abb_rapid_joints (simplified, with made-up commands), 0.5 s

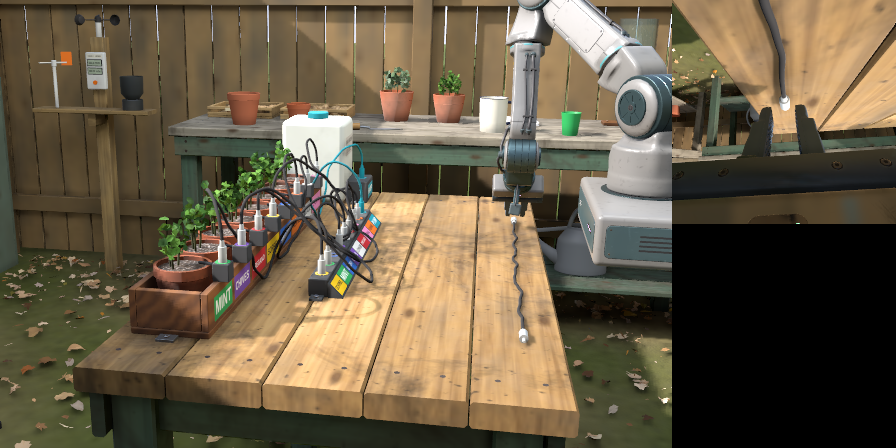R joints 52 51 18 142 -130 64 -1, 295 -315 45, 1 -71 -70, 100 3 -1, 23. Torso joints 600. Base. Camera 325 1576 487, 20 -95 -25, -98 -21 1
MoveAbsJ [52.5,50.9,18.4,142.4,-130.0,63.7,-1.3], v10, fine, tool0;
g_MoveTo 22.6;
Set_torso [600.1];
Set_base [0.0,0.0,0.0];

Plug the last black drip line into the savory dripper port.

MoveAbsJ [55.6,53.5,15.2,137.1,-134.9,60.5,-2.7], v100, fine, tool0;
